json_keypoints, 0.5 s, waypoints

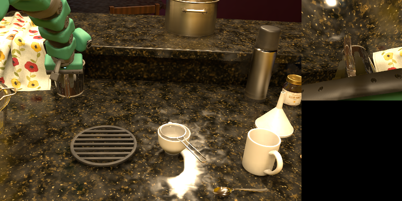R 773 -18 979, 41 7 -91, -17 98 0, 15. Camera -189 -297 1461, 88 0 -48, 2 -100 4
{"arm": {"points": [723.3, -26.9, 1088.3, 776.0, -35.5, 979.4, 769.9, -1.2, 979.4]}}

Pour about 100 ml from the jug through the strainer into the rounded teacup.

{"arm": {"points": [722.1, -26.9, 1093.5, 773.6, -28.2, 984.7, 770.2, -8.5, 984.7]}}
